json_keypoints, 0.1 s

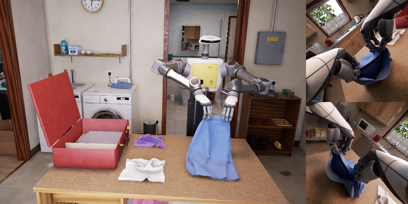R 787 -49 244, 10 10 -99, 91 39 13, 0, tips 19 52 132, 27 66 137, 7 63 138, -12 53 131. L 790 63 238, 11 -9 -99, -95 29 -13, 0, tips 19 -53 130, 27 -65 136, 7 -63 136, -11 -57 132. Base. Camera 2231 -263 729, -96 -8 -27, -9 100 1
{"right": {"points": [775.3, -61.2, 362.7, 778.4, -52.8, 242.6, 796.6, -45.0, 245.3], "thumb": [18.9, 51.7, 131.9], "index": [26.7, 65.5, 137.4], "middle": [6.9, 63.4, 138.0], "ring": [-11.7, 53.1, 131.0]}, "left": {"points": [776.3, 73.7, 357.0, 780.1, 65.7, 236.9, 799.1, 59.9, 239.5], "thumb": [19.3, -53.1, 129.9], "index": [27.0, -64.9, 136.2], "middle": [7.2, -63.4, 135.6], "ring": [-11.1, -56.7, 131.7]}, "base": [0.0, 0.0, 0.000]}

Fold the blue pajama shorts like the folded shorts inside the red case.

{"right": {"points": [784.8, -62.4, 362.6, 788.1, -54.2, 242.5, 806.3, -46.4, 245.2], "thumb": [22.8, 85.2, 111.0], "index": [20.4, 35.1, 123.4], "middle": [5.7, 45.0, 128.4]}, "left": {"points": [785.3, 73.2, 356.7, 789.3, 65.3, 236.7, 808.3, 59.5, 239.3], "thumb": [22.3, -80.7, 113.7], "index": [20.9, -38.6, 124.3], "middle": [6.1, -49.7, 128.7], "ring": [-11.1, -56.4, 131.5]}, "base": [-8.2, 0.9, 0.001]}
